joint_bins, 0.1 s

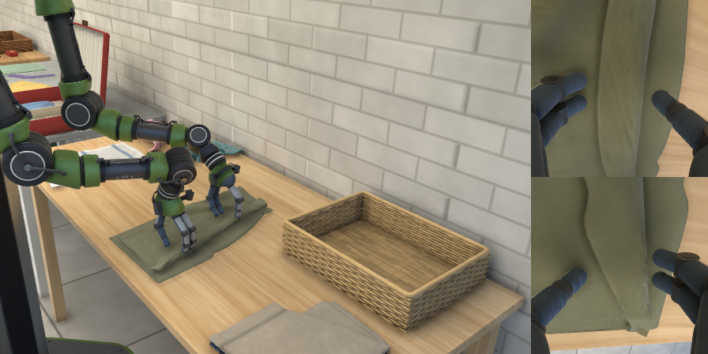R joints -28 9 76 25 -100 59, 441 -4 37, 17 -10 -98, 85 -49 19, 60, tips 0 -39 145, 12 38 146, -12 38 146. L joints 5 0 82 41 -46 123, 548 194 38, 16 -10 -98, 83 -53 19, 59, tips 0 39 145, 12 -37 147, -12 -38 147. Torso joints 760. Base. Camera 783 -1193 777, -8 91 -41, 100 10 2

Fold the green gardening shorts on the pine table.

129 129 126 128 129 127 122 128 128 128 128 128 128 128 128 128 127 129 126 128 129 128 121 128 128 128 128 128 128 128 128 128 128 128 128 128
